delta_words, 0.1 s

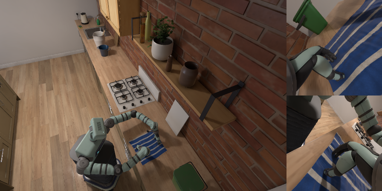R 8 1578 686, 0 100 1, -52 -1 85, 48, tips 12 8 104, 18 68 105, 4 67 105. L 202 1578 796, 0 100 -1, -52 1 85, 46, tips 12 -9 105, 18 -67 105, 3 -67 105. Camera 1590, 2 73 68, 100 -3 0

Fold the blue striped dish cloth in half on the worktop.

R right 1 down 6 tipaway 0 close 18t501506500i500495500m500495500 L right 1 down 5 tipaway 0 close 18t500496500i500505500m500505500
